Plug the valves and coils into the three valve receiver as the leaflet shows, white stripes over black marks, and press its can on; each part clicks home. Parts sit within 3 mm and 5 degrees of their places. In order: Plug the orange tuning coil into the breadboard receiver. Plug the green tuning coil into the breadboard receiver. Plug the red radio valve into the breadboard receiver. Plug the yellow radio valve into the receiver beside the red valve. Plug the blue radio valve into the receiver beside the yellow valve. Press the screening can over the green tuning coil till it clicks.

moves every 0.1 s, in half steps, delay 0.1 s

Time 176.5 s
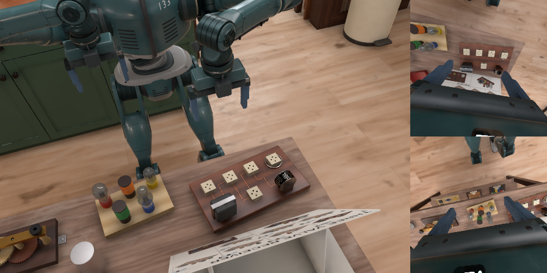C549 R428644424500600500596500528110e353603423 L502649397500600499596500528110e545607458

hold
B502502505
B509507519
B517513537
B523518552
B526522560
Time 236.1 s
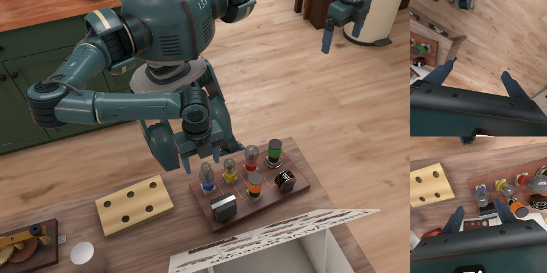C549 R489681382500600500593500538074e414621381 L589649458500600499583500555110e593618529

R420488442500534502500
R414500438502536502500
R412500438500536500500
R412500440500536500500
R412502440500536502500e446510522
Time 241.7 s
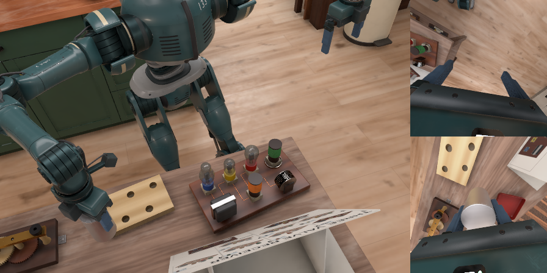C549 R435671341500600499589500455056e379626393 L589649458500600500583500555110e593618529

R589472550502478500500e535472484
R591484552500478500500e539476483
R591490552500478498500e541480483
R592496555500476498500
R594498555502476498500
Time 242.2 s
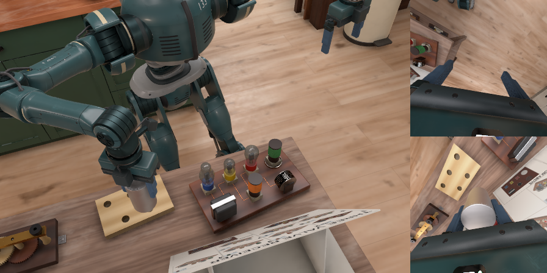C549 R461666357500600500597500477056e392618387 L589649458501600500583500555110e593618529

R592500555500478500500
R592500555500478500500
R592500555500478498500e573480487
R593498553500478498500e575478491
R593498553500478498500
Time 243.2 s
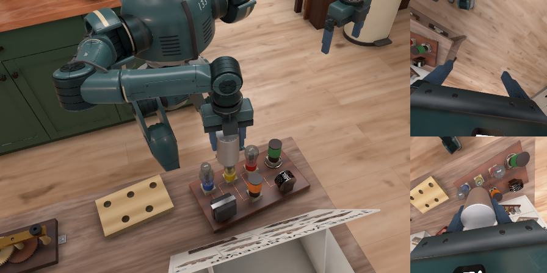C549 R510666386500600500598500517056e431612383 L589649458501600500583500555110e593618529

R591506552500478500500e591500524
R591508552500478498500e590506528
R587514552500478498500
R581520548500480498500
R562526536500488498500
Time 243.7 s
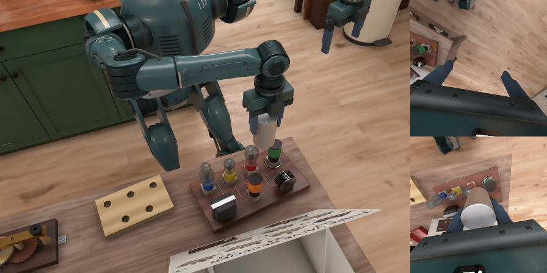C549 R536669402500600500592500540056e461614392 L589649458501600500583500555110e593618529

R540532523500494500500
R519532509
R504526502
R500514500
hold
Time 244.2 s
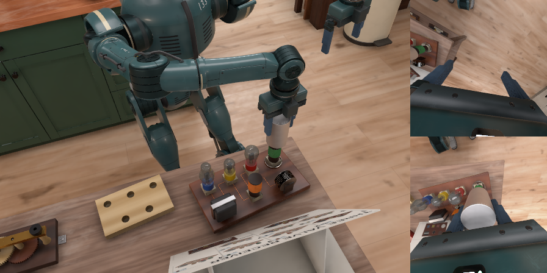C549 R541676405500600500591500542056e467618395 L589649458500600500583500555110e593618529

hold
hold
hold
R498516502
R498536504
R498552502
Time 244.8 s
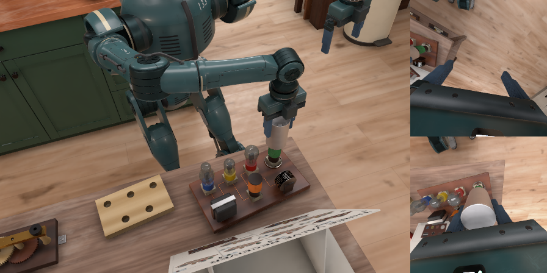C549 R541679406500600500591500542056e467619395 L589649458500600499583500555110e593618529

R500560502
R500560500
R500550500
R500536500
R500524502
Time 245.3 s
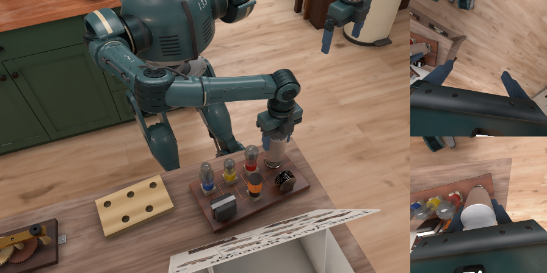C549 R541694406499600500591500542056e468626393 L589649458500600499583500555110e593618529

R500512500
R500504500
hold
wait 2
R500506500
R500512500
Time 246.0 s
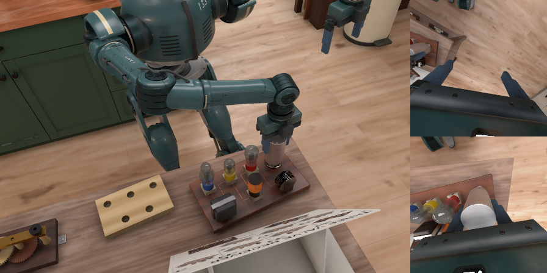C549 R541696406500600500591500542056e468628393 L589649458500600499583500555110e593618529

R498514500
R498510498
R500508498
R500506500
R500508502
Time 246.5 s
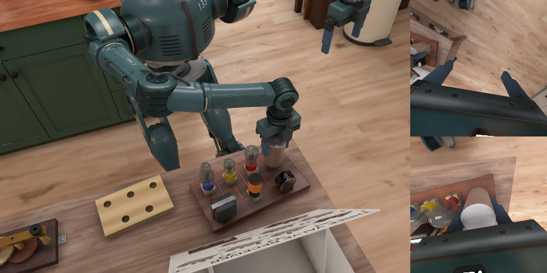C549 R541699406500600500591500542056e468630393 L589649458500600499583500555110e593618529

R500508500
R500506500
hold
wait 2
R502504500
hold
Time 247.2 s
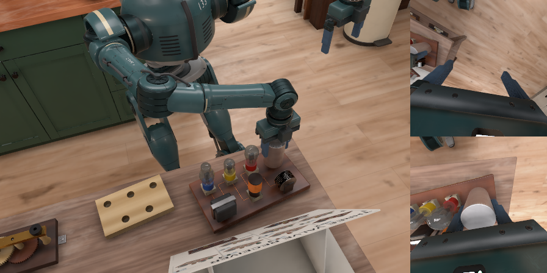C549 R541700406500600500591500542056e468630393 L589649458500600499583500555110e593618529

R504504502
R506504502
hold
R504500502
hold
hold
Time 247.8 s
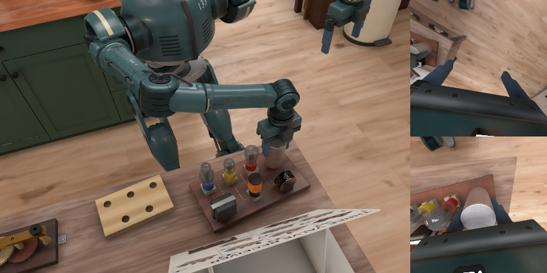C549 R541700406499600500591501542056e469631394 L589649458500600499583500555110e593618529

R500506500
R498514500
R498518498
R498520498e500502500
R500524498
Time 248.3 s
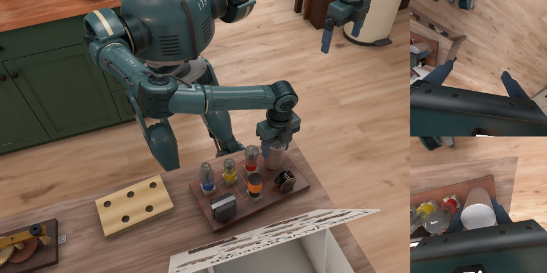C549 R541702406500600500591500542056e468631393 L589649458501600499583500555110e593618529

R500526500
R500526500
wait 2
R500514498
R500504498
R500498500
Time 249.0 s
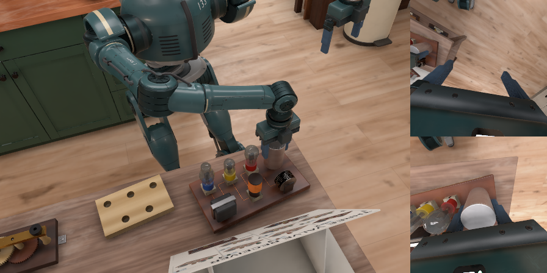C549 R541702406500600500591500542056e468630393 L589649458500600499583500555110e593618529

R500494500
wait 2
R500496498
R500498498500500502514
R500500498
R500500500
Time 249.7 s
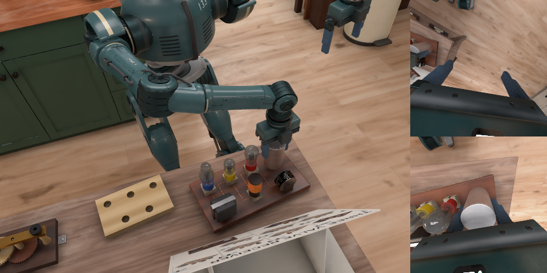C549 R541702406500600500591500542060e468630394 L589649458500600499583500555110e593618529

hold
R500498502
R500482500
R500460500
R498432500
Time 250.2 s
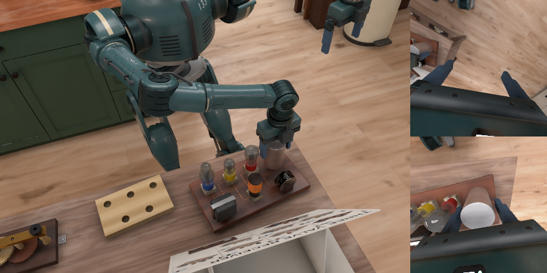C549 R541699406499600500591501542070e468628394 L589649458500600499583500555110e593618529

R498410500
R496400502
R488400505
R463416515
R440438526
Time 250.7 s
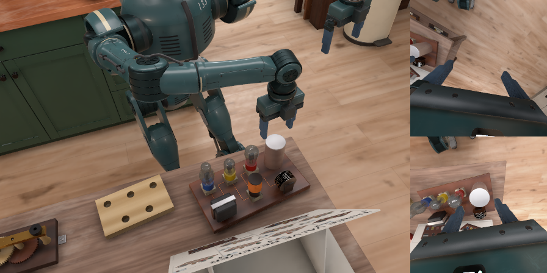C549 R540676407499600500591501542070e465617394 L589649458500600499583500555110e593618529

R434460529500500498500
R440478526
R457490519e465480491
R473494512502500502500e480488497
R485498507
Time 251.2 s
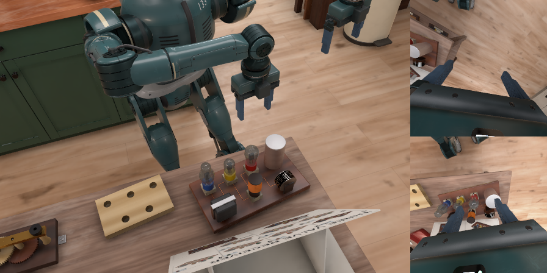C549 R524666413500600500591500542070e451609390 L589649458500600499583500555110e593618529

hold
hold
hold
hold
hold
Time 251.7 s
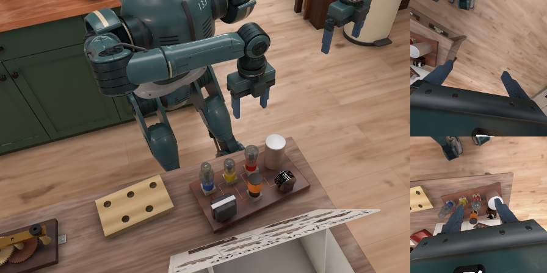C549 R523666414500600500591500542070e451609389 L589649458500600499583500555110e593618529

hold
hold
hold
hold
hold
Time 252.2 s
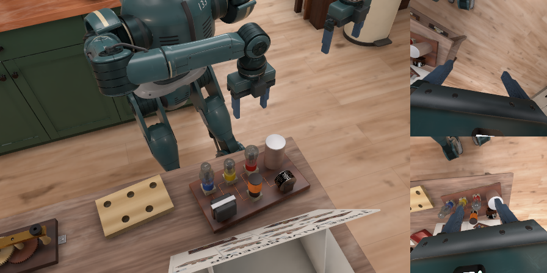C549 R523666414500600500591500542070e451609389 L589649458500600499583500555110e593618529

done
